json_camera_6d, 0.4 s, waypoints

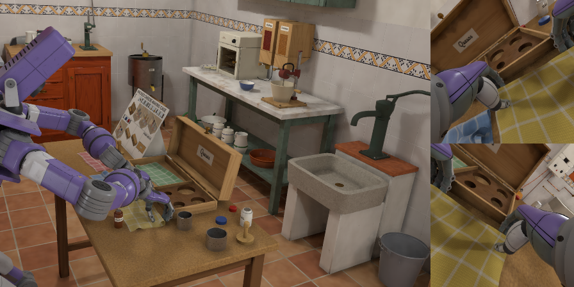R -212 276 1648, 0 92 39, 87 -19 46, 29, tips 15 25 124, 21 69 125, 4 69 125, -13 69 122. L -298 214 1789, 0 92 40, -87 20 -45, 29, tips 15 -25 124, 21 -68 125, 4 -69 126, -12 -68 122. Base. Camera 877, 8 -93 -35
{"right": {"position": [-0.212, 0.276, 1.648], "rotation": [-0.494, -0.343, 0.799, 0.870, -0.191, 0.455], "gripper": 0.029, "thumb": [0.015, 0.025, 0.124], "index": [0.021, 0.069, 0.125], "middle": [0.004, 0.069, 0.125], "ring": [-0.013, 0.069, 0.122]}, "left": {"position": [-0.298, 0.214, 1.789], "rotation": [0.494, 0.342, -0.799, -0.869, 0.198, -0.453], "gripper": 0.029, "thumb": [0.015, -0.025, 0.124], "index": [0.021, -0.068, 0.125], "middle": [0.004, -0.069, 0.126], "ring": [-0.012, -0.068, 0.122]}, "base": [0.000, 0.000, 0.000]}

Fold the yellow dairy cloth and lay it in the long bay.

{"right": {"position": [-0.212, 0.277, 1.648], "rotation": [-0.494, -0.346, 0.798, 0.869, -0.234, 0.437], "gripper": 0.029, "thumb": [0.015, 0.025, 0.124], "index": [0.021, 0.069, 0.125], "middle": [0.004, 0.070, 0.125], "ring": [-0.013, 0.069, 0.121]}, "left": {"position": [-0.299, 0.216, 1.790], "rotation": [0.494, 0.348, -0.797, -0.868, 0.250, -0.429], "gripper": 0.029, "thumb": [0.015, -0.024, 0.124], "index": [0.021, -0.069, 0.125], "middle": [0.004, -0.069, 0.126], "ring": [-0.012, -0.069, 0.122]}, "base": [0.000, 0.000, 0.000]}
